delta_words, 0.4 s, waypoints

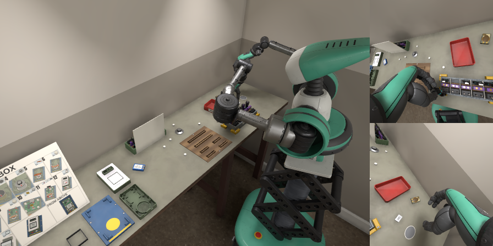R 355 751 1473, 0 100 -1, -95 0 32, 44, tips 15 17 125, 24 76 125, 6 76 126, -10 41 66, -22 39 59. L 268 773 1169, 38 92 -3, 91 -38 -14, 9, tips 15 -33 124, 24 -58 126, 6 -58 125, -10 -42 56, -22 -42 51. Base. Camera 964, 0 62 78, 100 0 0

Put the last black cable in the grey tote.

R right 4 down 9 away 4 tipaway 0 close 1t500499500i500500500m500499500r500499500l501500499 L right 44 down 17 away 15 tipaway 7 cw 25 tipleft 21 close 9t501490497i499506498m499505498r500500500l500500500 B500500500
